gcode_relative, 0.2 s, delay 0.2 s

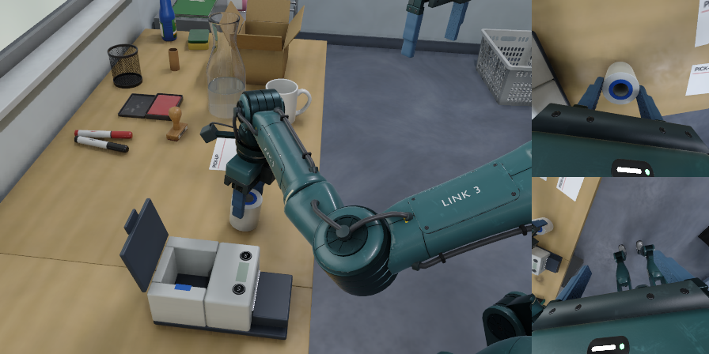R 411 65 330, 0 0 -100, 0 -100 0, 110. L 509 385 62, 12 3 -99, 38 -93 1, 58. Camera -31 779 660, 61 -49 -63, -61 -79 2

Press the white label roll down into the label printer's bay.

T1 G91 G1 X0.0 Y0.1 Z0.0
T2 G91 G1 X-2.8 Y-1.9 Z0.3 A2.8 B-7.6 C-0.2 S54.9
